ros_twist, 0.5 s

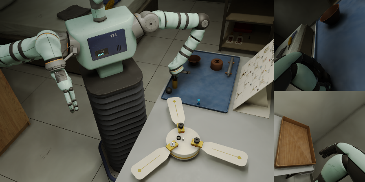R 471 -239 1336, 0 0 -100, 100 0 0, 81, tips 13 -10 103, 18 89 104, 3 90 105. L 6 409 822, 0 0 -100, 95 -32 0, 24, tips 13 -19 105, 18 -56 105, 3 -55 106. Base. Camera 1167 -215 1938, -71 21 -67, 37 92 -10

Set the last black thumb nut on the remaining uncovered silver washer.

right_twist: {linear: {x: 0.000, y: 0.000, z: 0.000}, angular: {x: 0.00, y: 0.00, z: 0.00}}
right_gripper: {position: 0.081}
right_thumb: {thumb_x: 0.000, thumb_y: 0.000, thumb_z: 0.000}
right_index: {index_x: 0.000, index_y: 0.000, index_z: 0.000}
right_middle: {middle_x: 0.000, middle_y: 0.000, middle_z: 0.000}
left_twist: {linear: {x: 0.000, y: 0.000, z: 0.035}, angular: {x: 0.00, y: 0.00, z: 0.00}}
left_gripper: {position: 0.005}
left_thumb: {thumb_x: 0.003, thumb_y: -0.042, thumb_z: -0.012}
left_index: {index_x: -0.002, index_y: 0.028, index_z: -0.006}
left_middle: {middle_x: 0.002, middle_y: 0.008, middle_z: -0.005}
cmd_vel: {linear: {x: 0.000, y: 0.000}, angular: {z: 0.000}}
